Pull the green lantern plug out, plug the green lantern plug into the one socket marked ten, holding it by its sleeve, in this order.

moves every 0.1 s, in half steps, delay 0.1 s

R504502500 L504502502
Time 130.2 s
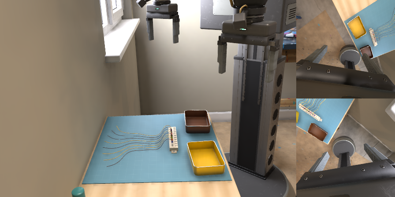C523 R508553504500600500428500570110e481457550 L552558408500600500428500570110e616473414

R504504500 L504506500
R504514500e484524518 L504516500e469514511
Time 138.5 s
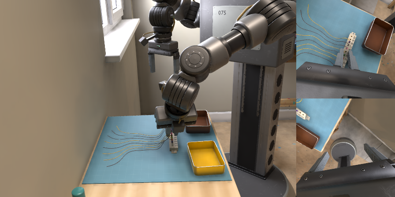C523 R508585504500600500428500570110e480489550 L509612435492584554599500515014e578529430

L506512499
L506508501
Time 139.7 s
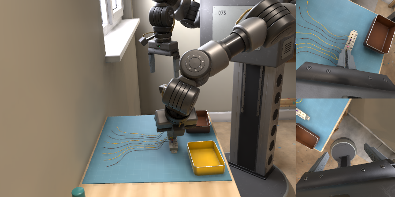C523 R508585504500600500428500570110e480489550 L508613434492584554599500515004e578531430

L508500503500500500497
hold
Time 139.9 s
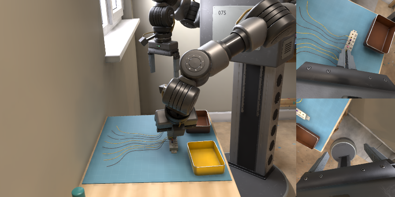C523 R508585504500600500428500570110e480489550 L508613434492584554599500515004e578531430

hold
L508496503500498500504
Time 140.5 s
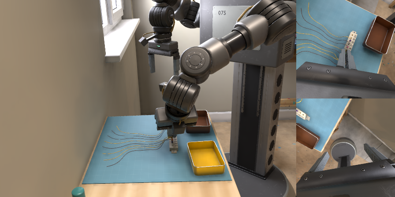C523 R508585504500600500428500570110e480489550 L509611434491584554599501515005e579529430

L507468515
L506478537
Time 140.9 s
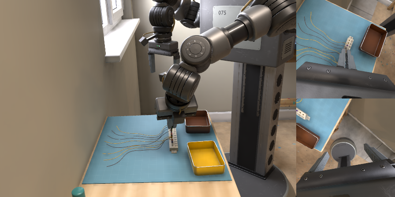C523 R508585504500600500428500570110e480489550 L509605439491584554599501515004e580524429

L509506569
L507516551
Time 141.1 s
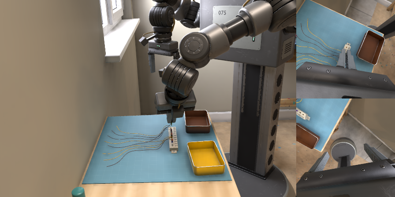C523 R508585504500600500428500570110e480489550 L509605447492584554599500515004e582521429

L505522529
L505524513500500500500
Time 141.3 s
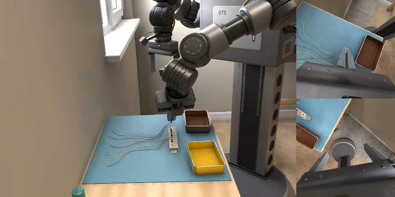C523 R508585504500600500428500570110e480489550 L509606451491584554599500515004e582520429

L506520505
L504514500
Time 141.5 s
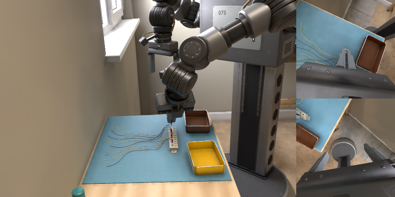C523 R508585504500600500428500570110e480489550 L510609452492584554599500515004e582521428

hold
L504504500
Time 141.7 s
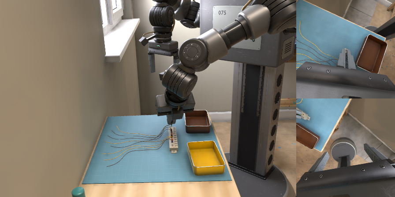C523 R508585504500600500428500570110e480489550 L510610452492584554599500515004e581523429

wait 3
L504502500
L502504500
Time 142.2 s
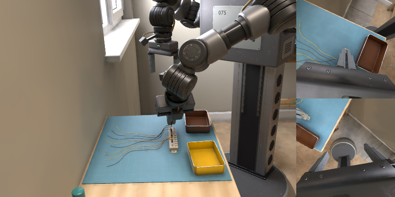C523 R508585504500600500428500570110e480489550 L509610452491584554599500515004e581523429

L502508500
L502508500
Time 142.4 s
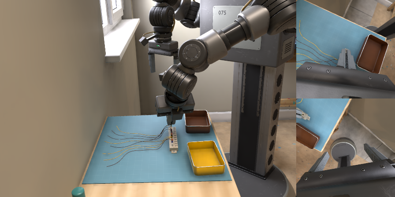C523 R508585504500600500428500570110e480489550 L509611452492584554599500515004e581523429

L504510500
L504510500
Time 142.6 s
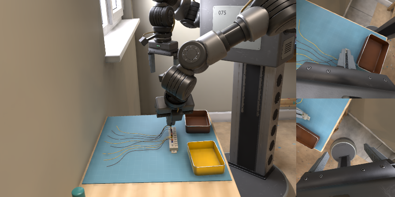C523 R508585504500600500428500570110e480489550 L509611452492584554599500515004e581523429

L504512500
L504514498
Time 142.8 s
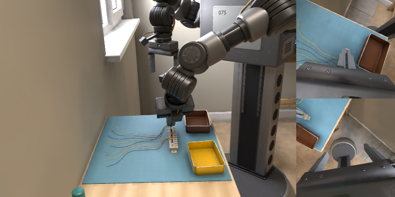C523 R508585504500600500428500570110e480489550 L509612452491584554599500515004e581524429

L504514498
L504516498
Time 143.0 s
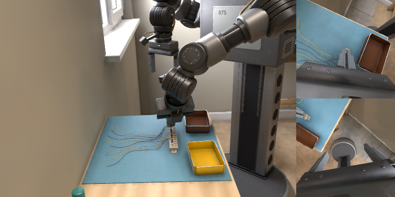C523 R508585504500600500428500570110e480489550 L509612452491583554599500515004e581525429

L504514500
hold
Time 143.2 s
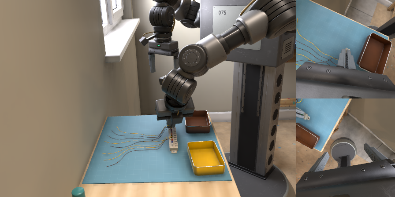C523 R508585504500600500428500570110e480489550 L509613452492583555599500515004e580525429

L504506500
L504502500
L504500500
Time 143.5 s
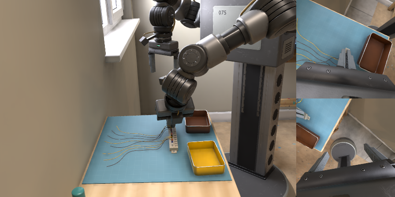C523 R508585504500600500428500570110e480489550 L509613452491584554599500515004e580525429

hold
hold
hold
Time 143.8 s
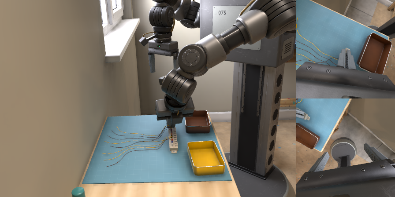C523 R508585504500600500428500570110e480489550 L509613452492584554599500515004e580525429

L504500500500500500510
hold
hold
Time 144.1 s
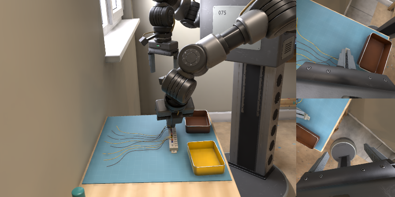C523 R508585504500600500428500570110e480489550 L509613452492584554599500515004e580525429

hold
L506496501
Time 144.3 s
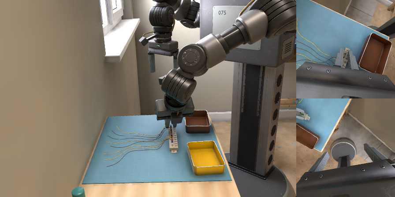C523 R508585504500600500428500570110e480489550 L509613452492584554599500515014e580525429

L506488501
L504474498
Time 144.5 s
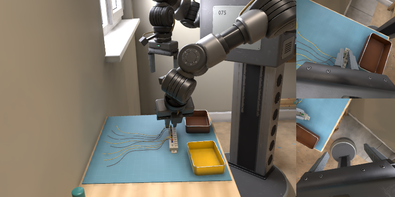C523 R508585504500600500428500570110e480489550 L509613452492584554599500515014e580525429

L504458496
L507446489500500500526
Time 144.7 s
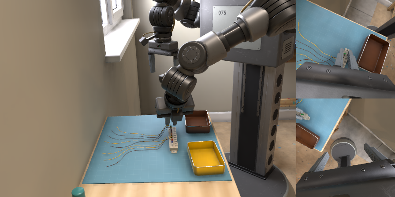C523 R508585504500600500428500570110e480489550 L509610452492584554599500515014e581523429

L508436477
L510434465
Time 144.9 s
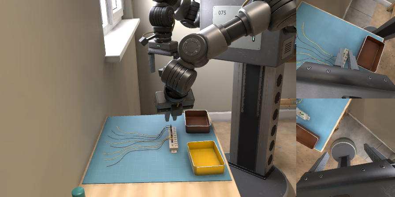C523 R508585504500600500428500570110e480489550 L509603450492584554599500515020e583518429

L510440461
L511454467
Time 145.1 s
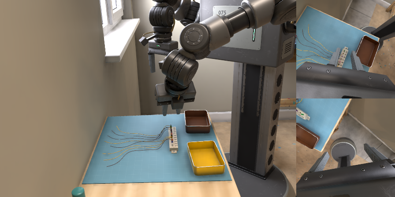C523 R508585504500600500428500570110e480489550 L510596446492584554599500515040e584514429

L510470477
L507482487
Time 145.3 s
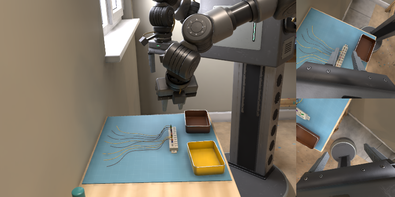C523 R508585504500600500428500570110e480489550 L510593444492584554599500515040e585513429

hold
hold
